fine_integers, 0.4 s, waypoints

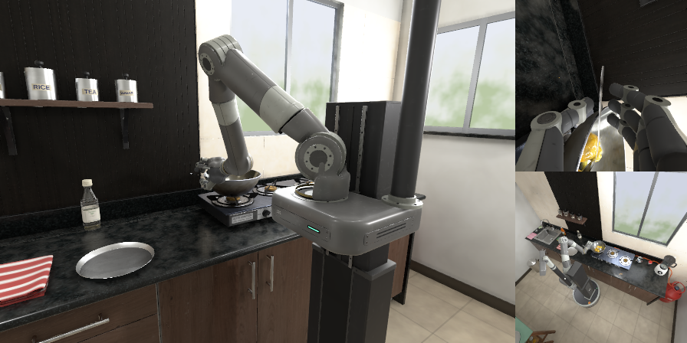R 118 -651 1065, 16 -93 -34, -26 -37 89, 24, tips 0 -25 176, 30 22 178, 0 23 179, -30 23 178. Base. Camera 585 495 1346, -54 -82 -21, -83 55 1
11818,-65104,106455,19232,-1496,3290,2433,0,-2513,17565,3034,2227,17850,0,2250,17862,-3034,2281,17767,0,0,0

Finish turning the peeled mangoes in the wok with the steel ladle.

11866,-65071,106430,19232,-1497,3286,1493,0,-2115,17566,3034,1674,17749,0,1736,17743,-3034,1934,17766,23,-7,-4
